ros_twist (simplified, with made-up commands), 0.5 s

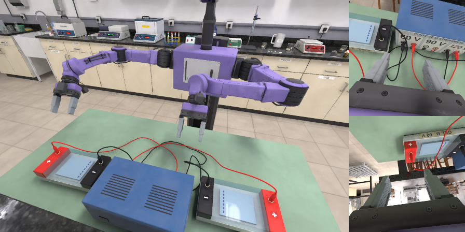R 628 -486 189, 73 19 -66, -25 97 0, 70. L 557 76 173, 70 7 -71, 10 -99 1, 70. Base. Camera 974 178 583, -75 -29 -59, -37 93 1

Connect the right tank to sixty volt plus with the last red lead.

finished: true
